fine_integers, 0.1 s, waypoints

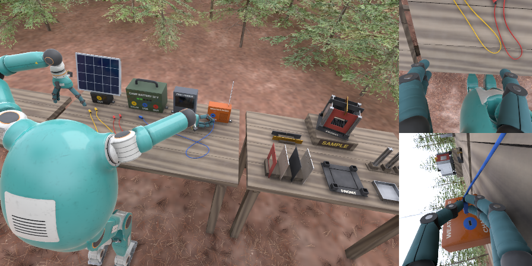R 613 -546 53, 30 -95 -12, 7 15 -99, 3, tips 0 -11 144, 12 6 147, -12 11 146. L 359 184 249, 0 0 -100, 0 -100 0, 126, tips 0 75 145, 12 -74 147, -12 -74 147. Base. Camera -468 -557 950, 73 6 -68, 15 -99 8
61288,-54571,5326,-2176,21536,-18778,252,0,-1090,14401,1152,649,14692,-1151,1094,14618,35943,18391,24905,-31392,1,32,12610,0,7514,14545,1151,-7402,14656,-1152,-7402,14656,0,0,0

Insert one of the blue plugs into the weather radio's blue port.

63047,-53957,5049,-2243,21722,-18601,0,0,1591,12832,1152,-1720,13333,-1152,-1167,13460,35962,18387,24915,-31418,0,4,12610,0,7514,14545,1152,-7402,14656,-1151,-7402,14656,10,-54,0
